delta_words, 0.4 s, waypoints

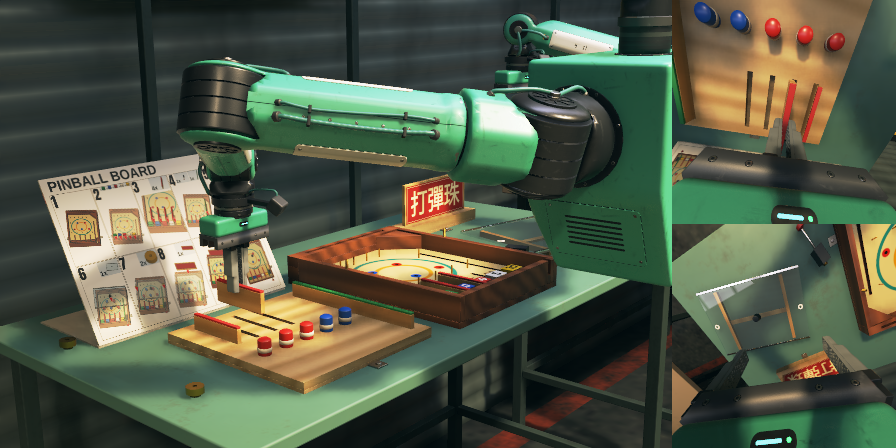R 401 270 2029, 0 100 0, -86 0 -51, 110. L -175 448 1455, 0 100 0, -68 0 -73, 7. Base. Camera 519, -1 23 97, 100 2 0

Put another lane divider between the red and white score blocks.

R right 1 away 1 tipaway 0 L right 93 up 33 away 42 tipaway 0 close 7 B500500500
